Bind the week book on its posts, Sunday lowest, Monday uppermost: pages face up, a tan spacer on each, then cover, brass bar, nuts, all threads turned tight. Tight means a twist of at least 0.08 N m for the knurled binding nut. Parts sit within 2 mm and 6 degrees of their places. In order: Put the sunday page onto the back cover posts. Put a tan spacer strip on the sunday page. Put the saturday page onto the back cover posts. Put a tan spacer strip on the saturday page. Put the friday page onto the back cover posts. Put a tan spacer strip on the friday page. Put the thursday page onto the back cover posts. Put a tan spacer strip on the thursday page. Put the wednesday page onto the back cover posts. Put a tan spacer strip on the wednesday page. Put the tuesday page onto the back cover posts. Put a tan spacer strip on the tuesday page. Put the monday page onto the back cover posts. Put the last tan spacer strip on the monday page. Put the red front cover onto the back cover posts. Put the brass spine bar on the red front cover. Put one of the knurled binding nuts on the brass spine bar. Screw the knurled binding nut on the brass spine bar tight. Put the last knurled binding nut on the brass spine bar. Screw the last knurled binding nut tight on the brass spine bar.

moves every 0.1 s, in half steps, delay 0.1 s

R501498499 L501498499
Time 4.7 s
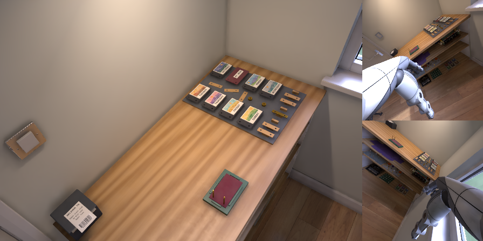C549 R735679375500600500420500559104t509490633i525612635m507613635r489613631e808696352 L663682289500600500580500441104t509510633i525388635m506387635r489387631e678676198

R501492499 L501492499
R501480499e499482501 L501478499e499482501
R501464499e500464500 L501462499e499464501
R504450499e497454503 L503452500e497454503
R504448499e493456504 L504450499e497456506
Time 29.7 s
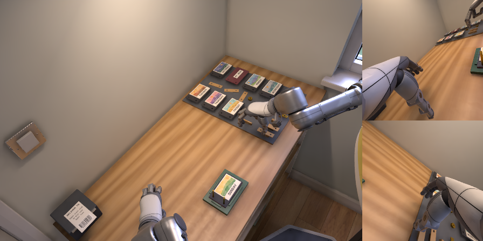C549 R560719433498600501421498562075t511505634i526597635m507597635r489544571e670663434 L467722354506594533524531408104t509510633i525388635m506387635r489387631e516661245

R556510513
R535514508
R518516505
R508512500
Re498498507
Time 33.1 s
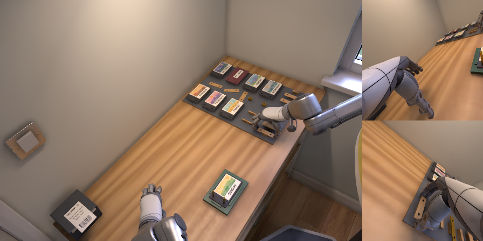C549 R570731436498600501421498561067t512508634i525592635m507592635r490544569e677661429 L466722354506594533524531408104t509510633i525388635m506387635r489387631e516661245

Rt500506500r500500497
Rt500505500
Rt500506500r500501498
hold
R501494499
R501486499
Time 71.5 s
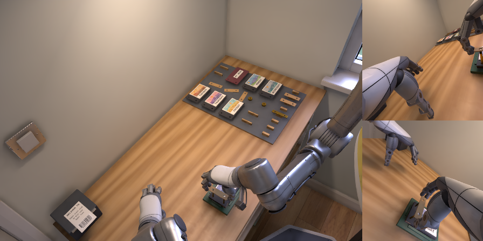C549 R515718363498600502419498559067t512509634i526592635m507592635r490545565e609690394 L466722354506594533524531408104t509510633i525388635m506387635r489387631e516661244

R503502500t498505500
R500500500t498505500
R501500501t498505500
R501500504t498506500
R506500503t498506500
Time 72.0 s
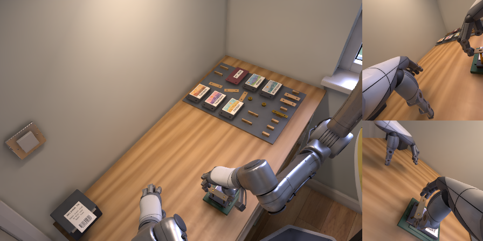C549 R515719363498600502419498559067t512509634i526592635m507592635r490545565e609690394 L466722354506594533524531408104t509510633i525388635m506387635r489387631e516661244

R506500500t498505500
R504502499t498505500
R500502500t498505500
Rt498505500
R501500501t498505499
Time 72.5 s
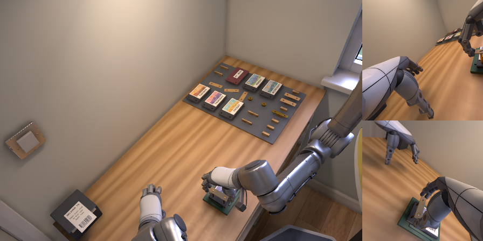C549 R515720363498600502419498559067t512509634i526592635m507592635r490545565e609690393 L466722354506594533524531408104t509510633i525388635m506387635r489387631e516661244

Rt498506499
Rt498505500
Rt498505500
Rt498505500
R500500500t498505500
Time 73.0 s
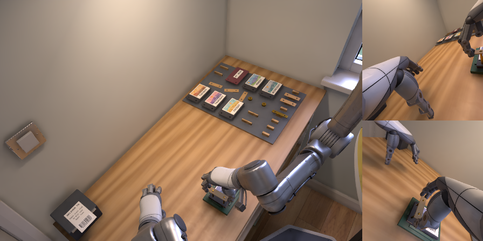C549 R515720363498600502419498559067t512509634i526592635m507592635r490545565e609690393 L466722354506594533524531408104t509510633i525388635m506387635r489387631e516661244

R501502501t498505500
R503500503t498506500e497498508
R506500503t498506500e498500510
R506500500t498505500
R503502500t498505500
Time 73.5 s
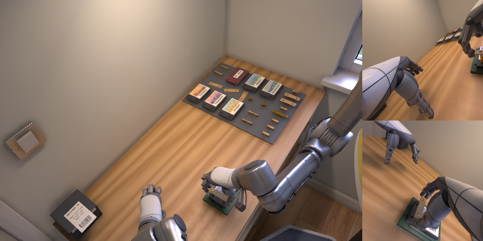C549 R515720364498600502419498559067t512509634i526592635m507592635r490545565e609690394 L466722354506594533524531408104t509510633i525388635m506387635r489387631e516661244

Rt498505500
R501502501t498505500
R501502501t498505499
R503502503t498505499
R504502502t498505500
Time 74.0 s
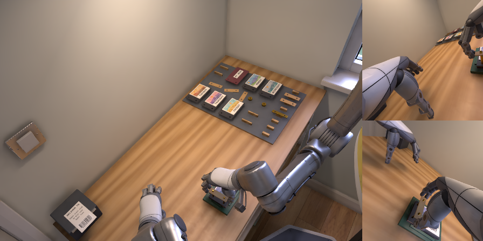C549 R515721364498600502419498559067t512509634i526592635m507592635r490545565e609690395 L466722354506594533524531408104t509510633i525388635m506387635r489387631e516661244

R503502500t498505500
R501504501t498505500
R501510501t498505500
R503516500t498505500
R503520500499500501500t498505500
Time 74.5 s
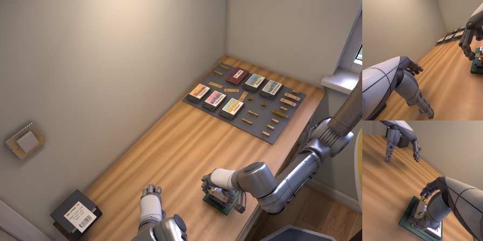C549 R515724364498600502419498559067t512509634i526592635m507592635r490545565e610690394 L466722354506594533524531408104t509510633i525388635m506387635r489387631e516661244

R501522501t498506500
R501520501t498506500
R503516500t498505500
R503512500t498505500
R501508501t498505500
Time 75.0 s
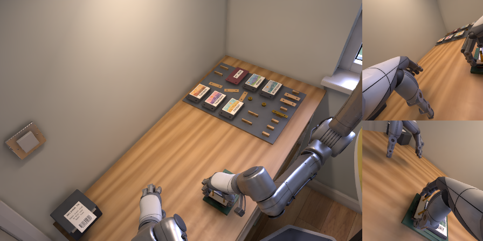C549 R515729364498600502419498559067t512509634i526592635m507592635r490545565e611690395 L466722354506594533524531408104t509510633i525388635m506387635r489387631e516661244

Rt499505500
Rt499505499
Rt499505499
Rt499505500
Rt499504500i500498500
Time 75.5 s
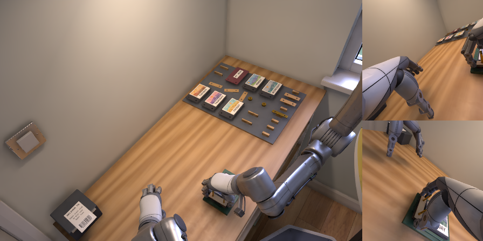C549 R515730364498600501419498559067t512509634i526592635m507592635r490545565e611690395 L466722354506594533524531408104t509510633i525388635m506387635r489387631e516661244

R503498500t500501500i500499500m500499500
R503496500t500499500i500501500m500501500
hold
R503494500t500499500i500501500m500501500
R503488500t500499500i500502500m500502500
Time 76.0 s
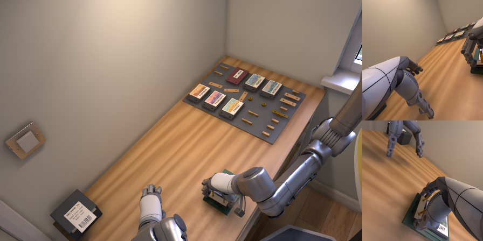C549 R515729363498600501419498559069t512507634i526593635m507593635r490545565e611690395 L466722354506594533524531408104t509510633i525388635m506387635r489387631e516661244

R501482501t500497500i500504500m500504500
R501472501m500503500r500500501e489498503
R503460503r500499504e487498504
R505440511r500499505e487498504
R508430526r500499504e490498510
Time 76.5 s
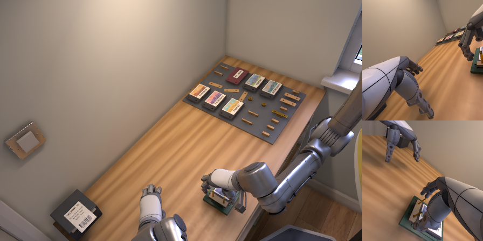C549 R515720364498600501419497559076t511505634i526597635m507596635r490544568e609690395 L466722354506594533524531408104t509510633i525388635m506387635r489387631e516661244

R515452560r500500503e508496534
R523484588t500501500e530494557
R527500604e541492569
R525504605500502500500e543488569
R525506605e543484569
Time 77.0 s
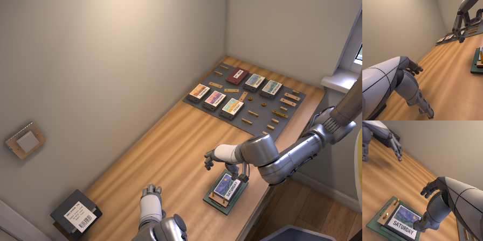C549 R520714387498600501419498559075t511505634i526597635m507596635r490544571e618688410 L466722354506594533524531408104t509510633i525388635m506387635r489387631e516661244

R527504604e545480568
R525504603e545476565
R525504603e543472563
R525504603501502501500e544468561
R525506603e542466559
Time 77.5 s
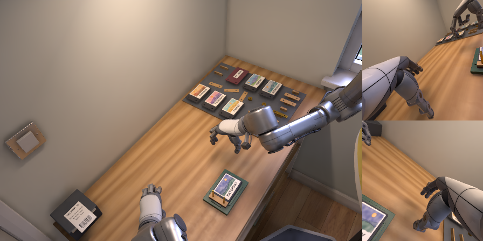C549 R527716418498600501420498560075t511505634i526597635m507596635r490544571e631681428 L466722354506594533524531408104t509510633i525388635m506387635r489387631e516661244

R525504603e541462558
R527504601500502500500e540462553
R525504603e537460551
R525504603e534458548
R525502603e531456545
